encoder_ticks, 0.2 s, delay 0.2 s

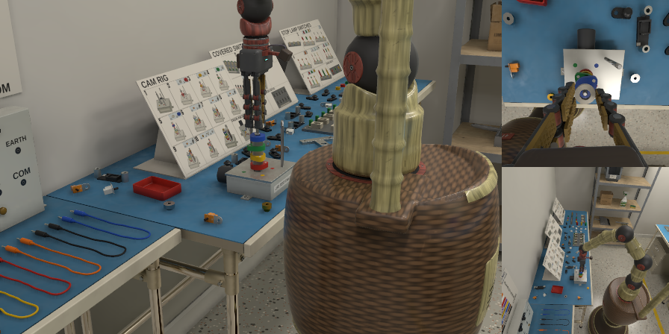R joints 38 4 36 103 0 38 -38, 402 -293 197, -1 1 -100, -2 -100 -1, 32. Torso joints 281. Base. Camera -191 1031 615, 39 -85 -35, -91 -41 -2
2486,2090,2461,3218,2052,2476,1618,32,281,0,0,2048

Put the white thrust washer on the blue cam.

2486,2108,2478,3214,2053,2443,1617,23,281,0,0,2048
